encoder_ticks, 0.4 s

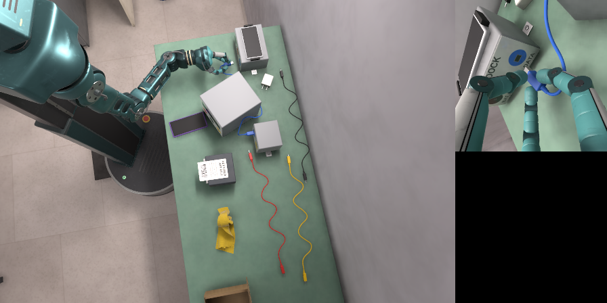R joints -76 3 80 -102 -50 -78, 390 404 55, 72 36 -60, -53 -27 -80, 16, tips 0 -14 152, 15 8 153, -15 9 153. Torso joints 706. Base. Camera 586 -197 1253, -6 19 -98, 96 29 0
1182,2086,2956,883,1474,1159,16,0,-14,152,15,8,153,-15,9,153,706,0,0,2048

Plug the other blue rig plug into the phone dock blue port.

1183,2090,2953,885,1469,1165,0,0,-15,152,10,6,152,-11,7,152,706,0,0,2048
